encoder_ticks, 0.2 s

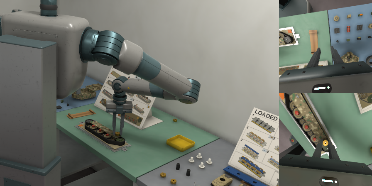R joints 52 46 -90 129 -129 86 63, 382 -195 855, 0 0 -100, 38 -93 0, 23. L joints 89 29 -115 88 -91 64 -149, 646 173 927, 0 0 -100, 48 88 0, 44. Torso joints 844. Base. Camera -1113 -695 1658, 91 24 -35, 29 -95 8
2638,2571,1019,3519,585,3023,2762,23,3056,2374,736,3050,1015,2772,354,44,844,0,0,2048

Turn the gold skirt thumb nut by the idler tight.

2570,2568,1108,3519,577,3070,3144,0,3057,2374,736,3051,1015,2772,355,44,844,0,0,2048
